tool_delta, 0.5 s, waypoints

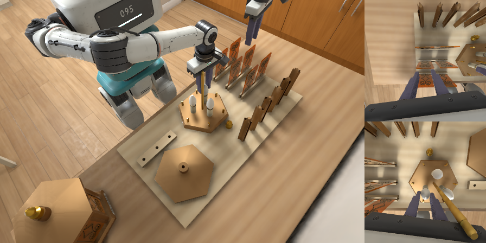R 37 658 560, 0 100 0, -80 0 -60, 31. L 243 569 736, 0 100 0, -62 0 -79, 40. Base. Camera 781, -7 85 52, 100 8 0

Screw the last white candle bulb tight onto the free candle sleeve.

R500498500500500549496 L500500500 B500500500
